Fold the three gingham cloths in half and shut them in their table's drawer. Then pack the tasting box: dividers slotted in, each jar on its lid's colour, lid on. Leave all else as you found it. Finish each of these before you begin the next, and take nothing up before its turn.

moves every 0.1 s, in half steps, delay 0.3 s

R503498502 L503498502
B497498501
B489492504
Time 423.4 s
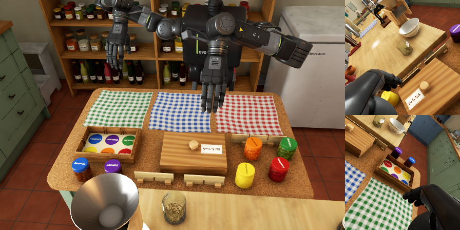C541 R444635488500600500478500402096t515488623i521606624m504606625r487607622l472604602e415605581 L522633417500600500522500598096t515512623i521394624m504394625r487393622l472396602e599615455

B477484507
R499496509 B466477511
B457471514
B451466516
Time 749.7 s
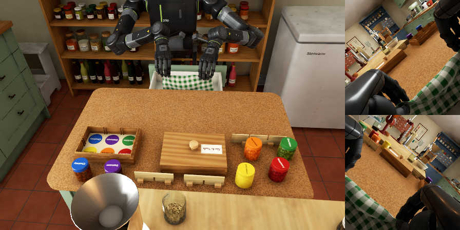C541 R487671513503593463508463407000t514544622i518556625m504554624r487550622l473552609e416665586 L527673508485592464534539585000t516457622i521442625m504443624r488447622l473445609e603665591

L494496501
hold
hold
R499498502
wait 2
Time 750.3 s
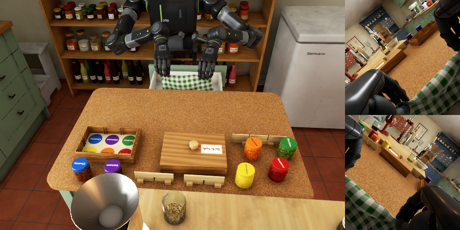C541 R486671514503593463508463407000t514544622i518556625m504554624r487550622l473552609e416665586 L527673508485592464534539585000t516457622i521442625m504443624r488447622l473445609e603665591

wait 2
R497502501498500499500 L496502502
R494508501 L496508502498500499500
R493516500496500500500 L493516500497500501500
R492518502494500499500 L492520502497500501500
R493522503494500499500 L492524502497500501500e500508504
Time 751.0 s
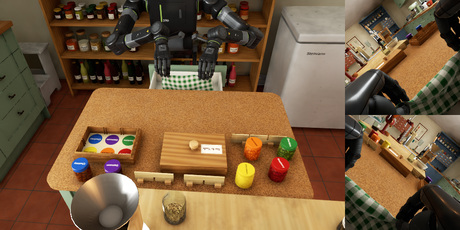C541 R486671514503593463508463407000t514544622i518556625m504554624r487550622l473552609e416665586 L527673508485592464534539585000t516457622i521442625m504443624r488447622l473445609e603665591

R492522502496500500500 L492522502
R493522500496500500500 L494522501497500501500
R494522501 L494522501497500501500
R496522502497500501500 L494522501
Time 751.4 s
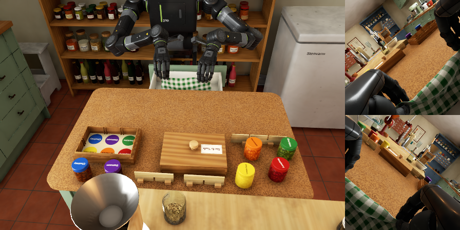C541 R485675513504592460508460409000t514544622i518556625m504554624r487550622l473552609e414668588 L526677508485591462534541585000t516457622i521442625m504443624r488447622l473445609e603667591

R496524502497500501500 L495522504
R496524502 L495524504
R495524504 L496522502
R497522505 L498522503
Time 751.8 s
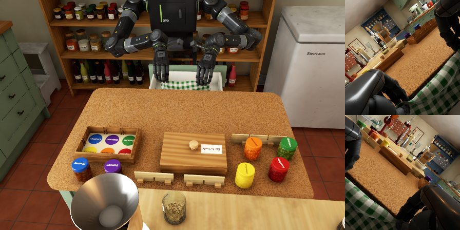C541 R484680513504591458508458409000t514544622i518556625m504554624r487550622l473552609e413671590 L525682508484591461534542584000t516457622i521442625m504443624r488447622l473445609e602669593

R497524508 L500524507
R499520509 L500522512
R500518512 L500518512
R500516514 L500514514
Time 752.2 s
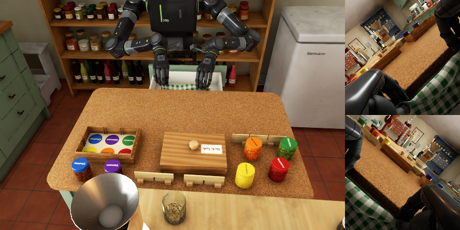C541 R484685513503591458508457410000t514544622i518556625m504554624r487550622l473552609e412674591 L525686508484591461534542584000t516457622i521442625m504443624r488447622l473445609e602671594

R502512520e494506506 L501510517
R501510524501500498500 L501508522
R500508526 L501506524501500498500
R500508526503500499500 L501506524
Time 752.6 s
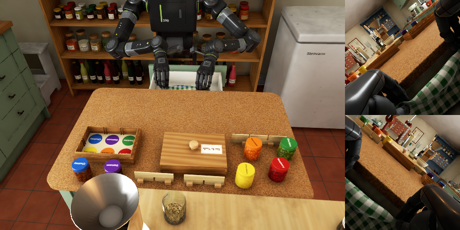C541 R484689515503590458508457410000t514544622i518556625m504554624r487550622l473552609e412676593 L525691510484591461534542584000t516457622i521442625m504443624r488447622l473445609e603673596

R501508524 L500508523503500499500
R501510524502500501500 L500510523503500499500
R502512523502500501500t504524488 L501510522
R501512522503500499500 L501512522501500498500
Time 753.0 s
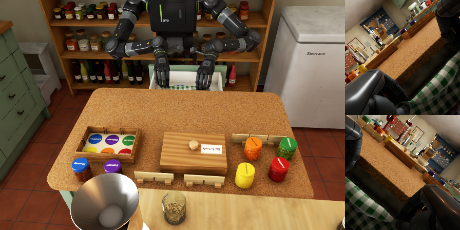C541 R485691519504591458507458410000t514544622i518556625m504554624r487550622l473552609e411678595 L525692514485591461534542584000t516457622i521442625m504443624r488447622l473445609e604674598

R501514522503500499500 L502514520503500499500
R501514522r500499500 L499512521
R501516522502500501500 L500514519503500499500
R502516520502500501500 L500514519
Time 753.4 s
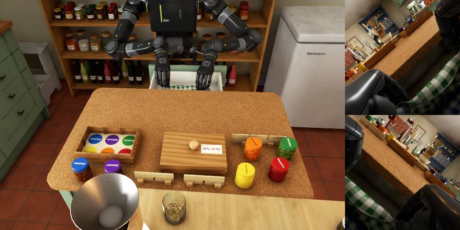C541 R485693523504591460508459409000t514544622i518556625m504554624r487550622l473552609e411680596 L526695518485591462534540585000t516457622i521442625m504443624r488447622l473445609e606675600

R500516519504500500500 L501514517502500497500
R500516519 L500514519
R500516519i501482493m500493497e497504505 L501514517503500499500
R501518517503500499500 L499514516503500499500
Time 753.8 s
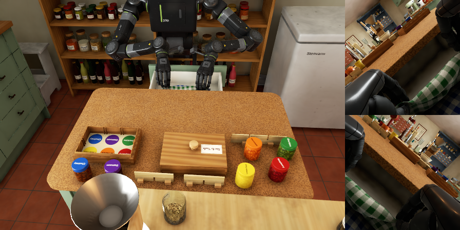C541 R486697527503592461508461408000t514544622i518556625m504554624r487549622l473552609e410682598 L526698521485592464534539586000t516457622i521442625m504443624r488447622l473445609e607675603

R499516516 L500512514
R499518516503500499500t505525487l500499500 L499514516
R499518516502500501500 L500514514503500499500
R502518515503500502500 L500512514
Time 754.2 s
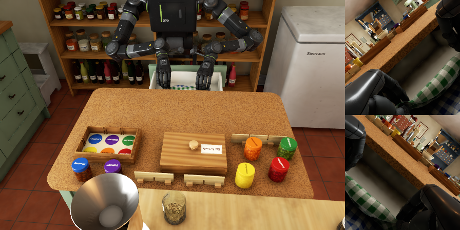C541 R486700530503593463508462408000t514544622i517555625m503553624r487549622l473552609e410683599 L526701524486593465535537586000t516457622i521442625m504443624r488447622l473445609e608676604

R500518514504500500500 L499514513503500499500
R500520514 L499514513
R499520513503500499500 L500512512501500498500e503498502
R500518512 L501510510501500498500
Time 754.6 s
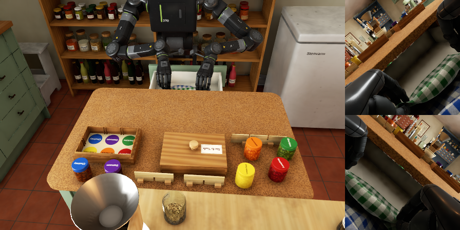C541 R486704533503593464508464407000t514543622i517555625m503553624r487549622l472551609e410685601 L527704527487593467535536587000t516457622i521442625m504443624r488447622l473445609e608677606

R499512509502500501500 L500506507
R500506504
L498500503
hold
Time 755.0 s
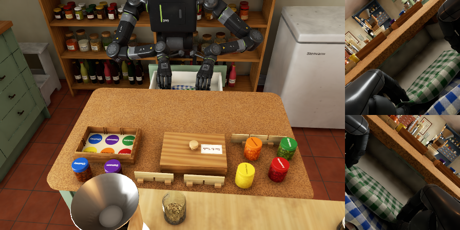C541 R486708535503594466508466406000t514544622i517555625m503553624r487549622l472551609e410687602 L527707529487594467535535587000t516457622i521442625m504443624r488447622l473445609e609677607

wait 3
R500496504 L500496504
Rt504521491i503484494m501495498r500501500l500501500 L499494506t502481491i499513495m500505498r500499500l500499500
R499494506t503505497i503494497m501502500r500507500l500506500 L499492509t501495498i500504499m500499500r500494500l499494500
R499494506t501496501i502500499m501503501 L499492509t500507502i500499501m500497501r500493500l500494500
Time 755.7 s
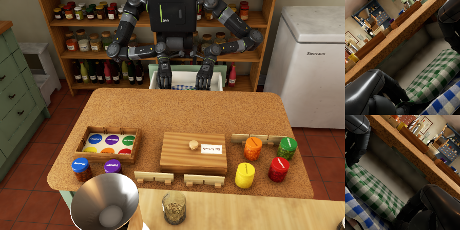C541 R486709536502594467508467406000t514544622i517555625m503553624r487549622l472551609e410687602 L527708529487594468535535587000t516457622i521442625m504443624r488447622l473445609e609677607

R499494506t500487502i500508500m500510501r500512500l500512500 L500494507t499516503i501492501m500491501r500492499l500491500
R500494504t500490502i500504500m500505501r500505500l500506500 L500494507t499512503i500496501m500496501r500496500l500496500
R500494504501500498500t500488501i501508500m500507500r500508500l500508500 L500492507t499511501i500493500m500494500r500493500l500493500
R500492504t500497500i500502500m500501500r500502500l500503500 L499492506501500498500t500501500i500499500m501500500r500497500l500498500
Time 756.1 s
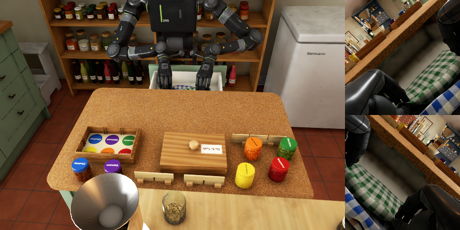C541 R486708537502594467508467406000t515542622i521556625m504555624r487555622l472555609e410687602 L527707530487594468535535587001t516458622i521442625m504442625r488442622l472440609e610677608

R500492504503500499500t500494500i500506500m500506500r500507500l500507500 L499492506503500499500t500505500i500494500m500495500r500493500l500493500
R498492503t500499500i500502500m500503500r500503500l500503500 L499492506503500499500t500500499i500499500m500499500r500498500l500498500
R498492503504500500500t500493500i500507500m500508500r500508500l500508500 L500490504504500498500t500506500i500494500m500494500r500494500l500494500
R500492504504500500500t500498500i500502500m500502500r500502500l500502500 L500490504504500498500t500501500i500499500m500499500r500499500l500499500
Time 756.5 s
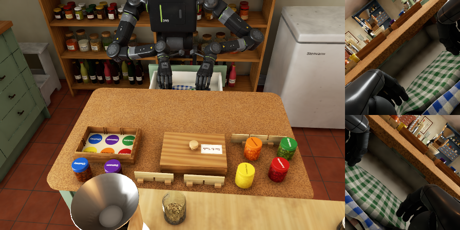C541 R487708537503594467508467406018t515530624i521563625m504563625r487563622l472565609e410687602 L527706531487594468535535587022t515472625i521435626m504435625r488435621l472433609e610676608

R501492503504500500500t500493500i500507500m500506500r500506500l500507500 L498490503506502499500t500506500i500494500m500494500r500494500l500494500
R501490503507500500500t500498500i500502500m500502500r500502500l500502500 L497492505506502499500t500501500i500499500m500499500r500499500l500499500
R499490502507500500500t500494500i500505500m500506500r500505500l500505500 L498490503507500497500t500506500i500494500m500493500r500494500l500494500
R496490502507500500500t500498500i500502500m500502500r500502500l500502500 L498490503507500497500t501501500i500499500m500499500r500499500l500499500
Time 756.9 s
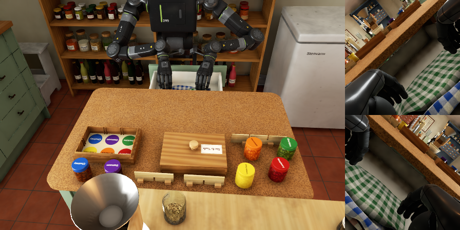C541 R486707538503595470508470405029t515525624i521569625m504569625r487570622l472571609e410687602 L527705532488595470535532588030t515476625i521430626m504431625r488430622l472428610e610676607

R498492503507500500500t500495500i500505500m500504500r500504500l500504500e502486489 L498488503508500495500t501506500i500494500m500494500r500494500l500494500
R499490502509500501500t500497500i500503500 L500490504508500495500t500505500
Lr500496500
Rm500501500 L499496502503500499500
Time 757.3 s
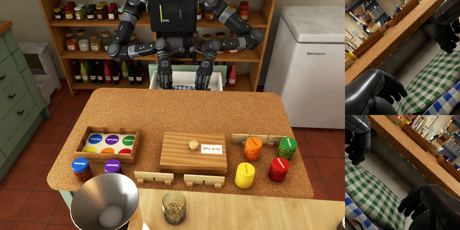C541 R487705538503596474508474404038t515520624i521573625m504574625r487574622l472576609e411686600 L527704532489596474536528589039t515480625i521426626m504426626r487426622l472424610e610674605

hold
hold
hold
R499488502503500499500 L499488502503502499500
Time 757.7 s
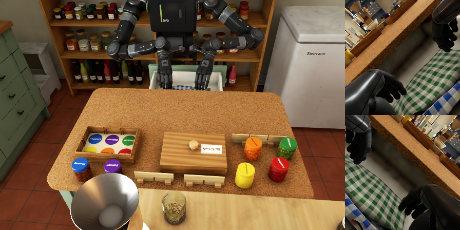C541 R487705538502597478508478403044t515518624i521576625m504576625r487576622l472578609e411684599 L527703533491597478537524590047t515484625i521422626m504422626r487422622l472420610e609673604

R499478502504498500500 L498478503504502498500
R497464501507498500500 L499464502507502497500
R497458501509498501500 L498458503509502496500
R500452500509498501500 L500452504509504496500
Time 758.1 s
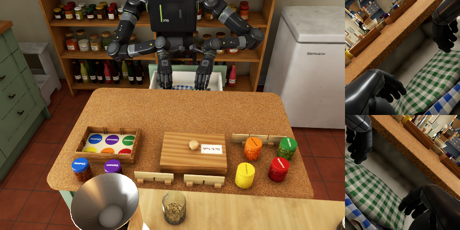C541 R487704538502598479508479403044t515518624i521576625m504576625r487576622l472578609e411683599 L527702533491597479537523590047t515485625i521422626m504422626r487421622l472420610e609673603

R500452500509498501500 L499452506507504497500t500498500i500502500m500501500r500502500l500501500
R497450501509498501500 L500452507507506497500
R494452501509498501500t500501500r500499500l500499500 L502454508507506497500t500497500i500503500m500503500r500503500
R494452501506498501500i500499500m500499500 L505456508507506497500t500494499i500503499m500502499l500503500
